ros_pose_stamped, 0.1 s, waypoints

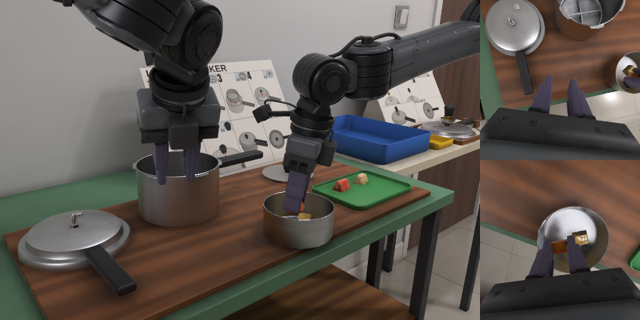R 169 15 884, 13 8 -99, 53 -85 0, 26. L 194 229 976, 40 -15 -91, -35 -94 0, 28. Base. Camera -297 503 1172, 75 -59 -31, -62 -79 1
right_pose: {position: {x: 0.1688, y: 0.0154, z: 0.8836}, orientation: {x: -0.958, y: -0.277, z: -0.072, w: 0.020}}
right_gripper: {position: 0.0261}
left_pose: {position: {x: 0.1940, y: 0.2287, z: 0.9755}, orientation: {x: 0.960, y: -0.175, z: 0.215, w: 0.038}}
left_gripper: {position: 0.0283}
base: {forward: 0.0000, left: 0.0000, turn_left: 0.000}

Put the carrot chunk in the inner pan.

right_pose: {position: {x: 0.1689, y: 0.0154, z: 0.8451}, orientation: {x: -0.959, y: -0.272, z: -0.075, w: 0.023}}
right_gripper: {position: 0.0213}
left_pose: {position: {x: 0.1946, y: 0.2281, z: 0.9746}, orientation: {x: 0.962, y: -0.174, z: 0.208, w: 0.039}}
base: {forward: 0.0000, left: -0.0002, turn_left: 0.000}
